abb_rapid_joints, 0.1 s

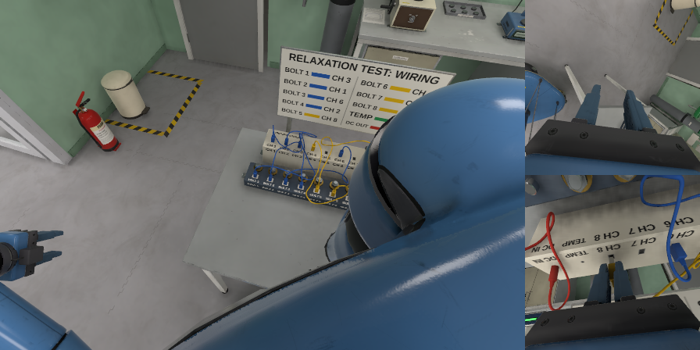R joints 69 9 93 10 -70 -17, 309 -698 998, 34 -44 -83, 79 62 0, 12. L joints 17 14 112 26 -106 -134, 556 265 1124, 40 -32 -86, 67 -54 51, 40. Torso joints 838. Base. Head -36 57. Camera 87 -41 1750, 44 -32 -84, -58 -81 0
T_ROB_R: MoveAbsJ [68.5,9.4,93.4,9.8,-70.4,-17.4], vmax, fine, tool0;
T_ROB_R: g_MoveTo 11.9;
T_ROB_L: MoveAbsJ [17.2,14.4,111.6,25.9,-105.8,-134.5], vmax, fine, tool0;
T_ROB_L: g_MoveTo 39.9;
Set_torso [837.8];
Set_base [0.0,0.0,0.0];
Set_head [-35.7,57.0];

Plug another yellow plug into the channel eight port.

T_ROB_R: MoveAbsJ [68.8,9.2,92.2,10.6,-68.9,-18.4], vmax, fine, tool0;
T_ROB_R: g_MoveTo 0.0;
T_ROB_L: MoveAbsJ [17.2,14.4,111.6,25.9,-105.8,-134.4], vmax, fine, tool0;
Set_base [-0.1,0.0,0.0];
Set_head [-35.6,57.0];
